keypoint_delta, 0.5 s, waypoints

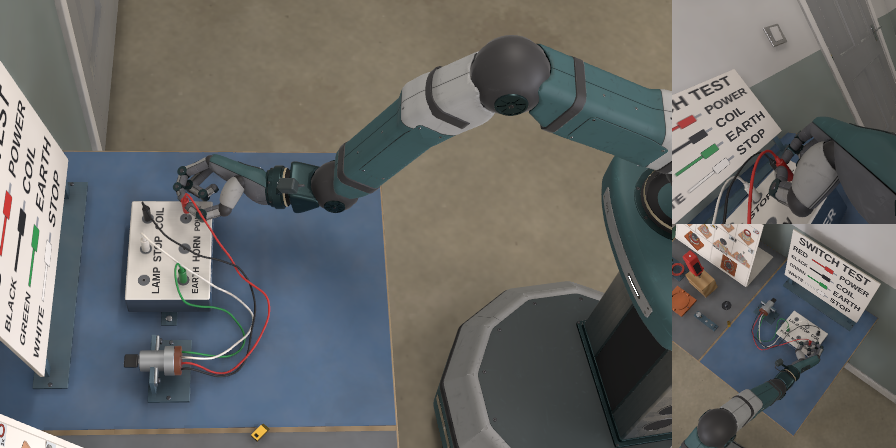R -151 1339 794, -80 27 -54, -57 -3 82, 1, tips 18 35 106, 19 56 108, 6 45 63. Camera 2285, 5 87 50, 100 -6 0

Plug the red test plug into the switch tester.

R497503500498500503503501496t500502499i500497498m500499503
